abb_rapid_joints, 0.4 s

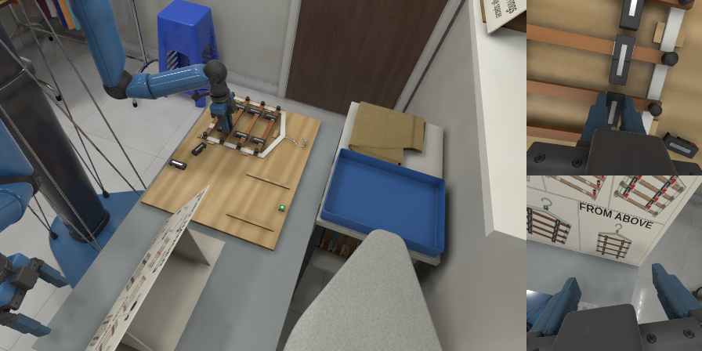R joints 54 -5 135 26 -111 -66, 345 -428 176, 48 4 -88, 38 -91 18, 94. L joints 20 -6 115 4 -99 -19, 414 322 48, 18 0 -98, -1 -100 0, 21. Torso joints 669. Base. Camera 770 -511 920, -14 60 -78, 94 33 8
T_ROB_R: MoveAbsJ [54.4,-5.5,135.1,26.3,-111.3,-66.1], vmax, fine, tool0;
T_ROB_R: g_MoveTo 94.0;
T_ROB_L: MoveAbsJ [19.8,-5.9,115.1,3.5,-99.3,-19.2], vmax, fine, tool0;
T_ROB_L: g_MoveTo 21.2;
Set_torso [668.6];
Set_base [0.0,0.0,0.0];

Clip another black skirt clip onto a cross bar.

T_ROB_R: MoveAbsJ [54.4,-5.5,135.2,26.3,-111.4,-66.2], vmax, fine, tool0;
T_ROB_L: MoveAbsJ [17.8,-0.2,108.3,0.1,-107.5,-18.1], vmax, fine, tool0;
T_ROB_L: g_MoveTo 0.2;
Set_base [0.0,-0.1,0.0];
